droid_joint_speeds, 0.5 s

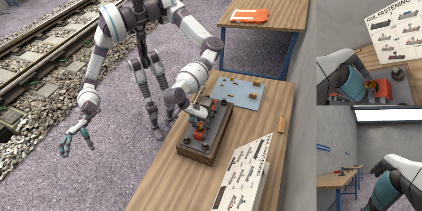R joints 3 35 22 115 -19 -47 90, 613 -670 274, 77 -22 -60, 21 -79 57, 119, tips 21 -14 152, 30 130 154, 6 130 155. L joints 85 10 -79 77 36 -112 118, 780 -40 202, 0 0 -100, -51 -86 0, 7, tips 22 -39 153, 23 -78 155, 9 -55 79. Torso joints 521. Base. Camera 1362 -418 1112, -67 20 -71, 44 88 -17

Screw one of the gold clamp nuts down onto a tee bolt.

[0.00, 0.00, 0.00, -0.01, 0.00, 0.01, 0.00, 0.00, 0.000, 0.000, 0.000, 0.000, 0.000, 0.000, 0.000, 0.000, 0.000, 0.06, 0.27, -0.15, 0.36, -0.04, 0.58, -0.72, 1.00, -0.003, 0.016, 0.004, 0.000, -0.016, 0.004, 0.000, 0.000, 0.000, 0.001, 0.000, 0.000, 0.000]
